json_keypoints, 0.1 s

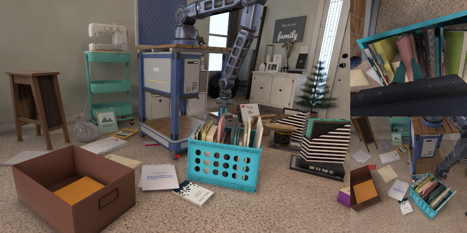R 537 -28 376, -1 0 -100, 81 59 0, 17. Camera 1470 -1081 743, -79 55 -27, 57 82 2
{"arm": {"points": [538.3, -28.6, 496.4, 522.3, -39.4, 376.5, 552.5, -17.3, 376.3]}}

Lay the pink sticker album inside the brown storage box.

{"arm": {"points": [537.7, -27.8, 555.2, 529.3, -34.2, 435.2, 545.5, -22.4, 435.1]}}
